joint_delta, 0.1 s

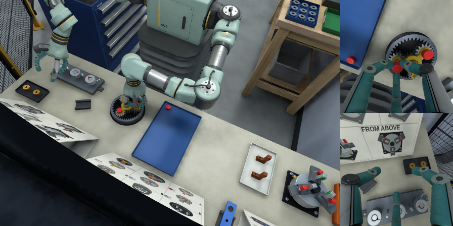R joints 85 68 -82 124 -156 101 -26, 522 -373 160, 56 -18 -81, -55 -81 -20, 77, tips 0 -47 147, 41 23 146, -40 23 147. L joints 82 13 -85 104 -136 116 22, 433 -9 77, 0 0 -100, 87 -50 0, 17, tips 0 18 146, 12 -8 145, -15 -8 146. Torso joints 383. Base. Camera 886 322 896, -50 -18 -85, -44 89 7

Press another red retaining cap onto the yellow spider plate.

R500500500500501499500501t500500500i500500500m500500500 L499500500500500499500485t500479489i478515484m523517483 B500500500
